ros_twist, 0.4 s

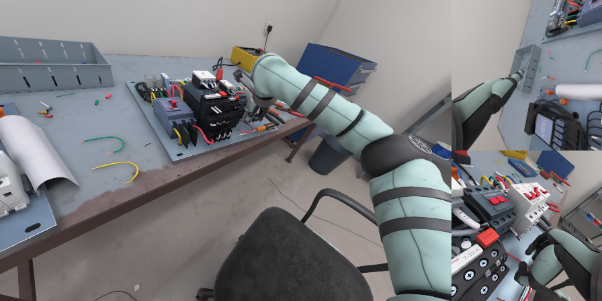R 714 -381 37, 13 16 -98, 31 -94 -12, 8, tips 14 25 90, 15 54 92, 5 37 62. L 682 204 231, -4 27 -96, -98 16 9, 25, tips 47 -87 63, 22 -121 81, 3 -129 86. Base. Head -28 15. Camera 347 -45 315, 61 -45 -65, -41 -88 24

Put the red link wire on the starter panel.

right_twist: {linear: {x: 0.004, y: 0.003, z: -0.030}, angular: {x: 0.00, y: 0.01, z: 0.00}}
right_gripper: {position: 0.007}
right_thumb: {thumb_x: 0.000, thumb_y: 0.004, thumb_z: 0.001}
right_index: {index_x: 0.001, index_y: -0.002, index_z: 0.000}
right_middle: {middle_x: 0.000, middle_y: 0.000, middle_z: 0.000}
left_twist: {linear: {x: 0.000, y: 0.000, z: 0.000}, angular: {x: 0.00, y: 0.00, z: 0.00}}
left_gripper: {position: 0.025}
left_thumb: {thumb_x: 0.000, thumb_y: 0.000, thumb_z: 0.000}
left_index: {index_x: 0.000, index_y: 0.000, index_z: 0.000}
left_middle: {middle_x: 0.000, middle_y: 0.000, middle_z: 0.000}
cmd_vel: {linear: {x: 0.000, y: 0.000}, angular: {z: 0.000}}
head: {pan: 0.00, tilt: 0.00}
